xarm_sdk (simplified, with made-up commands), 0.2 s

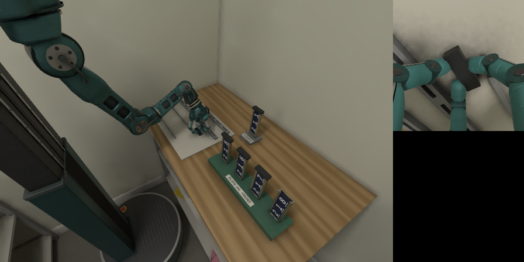R 495 60 872, 0 0 -100, -54 84 0, 22, tips 0 -19 151, 18 10 151, -16 9 151. Base. Camera 191 -587 1551, 29 66 -69, 89 -45 -5
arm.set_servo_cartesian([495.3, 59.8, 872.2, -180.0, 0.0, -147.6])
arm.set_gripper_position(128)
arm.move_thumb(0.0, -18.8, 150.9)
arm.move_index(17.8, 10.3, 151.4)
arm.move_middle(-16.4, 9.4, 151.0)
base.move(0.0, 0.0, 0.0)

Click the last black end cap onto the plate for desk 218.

arm.set_servo_cartesian([495.0, 60.3, 869.9, -180.1, 0.0, -147.6])
arm.set_gripper_position(41)
arm.move_thumb(0.0, -9.8, 146.6)
arm.move_index(1.7, 0.8, 143.3)
arm.move_middle(-3.8, 2.3, 144.4)
